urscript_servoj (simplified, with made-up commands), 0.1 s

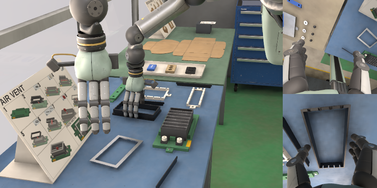R joints 80 30 -116 67 -58 3 45, 594 -272 26, 0 -1 -100, 9 100 -1, 109, tips 0 -65 145, 23 63 146, 0 62 147, -23 63 146. L joints -35 128 28 111 -66 23 -114, 478 391 325, -1 1 -100, 34 -94 -1, 126, tips 0 76 145, 23 -74 147, 0 -74 147, -23 -74 147. Torso joints 890. Base. Camera 166 1087 679, 26 -88 -38, -96 -28 -2
right: servoj([1.3971, 0.5265, -2.0331, 1.1633, -1.0065, 0.0600, 0.7792])
right: rq_move(34)
right: set_thumb([0.000, -0.065, 0.145])
right: set_index([0.023, 0.063, 0.146])
right: set_middle([0.000, 0.062, 0.147])
right: set_ring([-0.023, 0.063, 0.146])
left: servoj([-0.6081, 2.2353, 0.4801, 1.9338, -1.1572, 0.4078, -1.9942])
left: rq_move(0)
left: set_thumb([0.000, 0.076, 0.145])
left: set_index([0.023, -0.074, 0.147])
left: set_middle([0.000, -0.074, 0.147])
left: set_ring([-0.023, -0.074, 0.147])
set_torso([0.890])
set_base([0.000, 0.000, 0.0000])

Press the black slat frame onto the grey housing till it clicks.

right: servoj([1.3976, 0.5271, -2.0328, 1.1648, -1.0063, 0.0594, 0.7799])
right: rq_move(49)
right: set_thumb([0.000, -0.059, 0.144])
right: set_index([0.023, 0.057, 0.146])
right: set_middle([0.000, 0.058, 0.146])
right: set_ring([-0.023, 0.057, 0.146])
set_base([0.000, 0.000, 0.0002])
